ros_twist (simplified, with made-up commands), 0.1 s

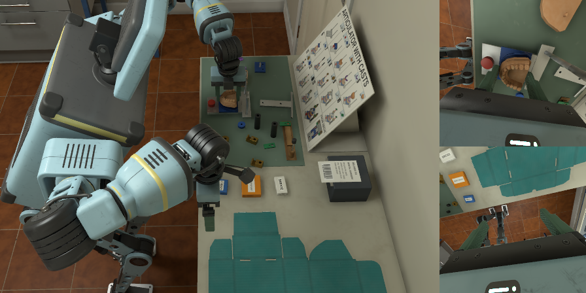R 375 -328 278, 0 0 -100, 0 -100 0, 110. L 437 239 51, 0 1 -100, 100 -2 0, 56. Base. Camera 397 -911 1206, 0 63 -78, 100 -2 -1

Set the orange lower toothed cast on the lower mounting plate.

right_twist: {linear: {x: 0.000, y: 0.000, z: 0.000}, angular: {x: 0.00, y: 0.00, z: 0.00}}
right_gripper: {position: 0.110}
left_twist: {linear: {x: 0.001, y: -0.001, z: -0.017}, angular: {x: 0.00, y: 0.00, z: 0.00}}
left_gripper: {position: 0.046}
cmd_vel: {linear: {x: 0.000, y: 0.000}, angular: {z: 0.00}}
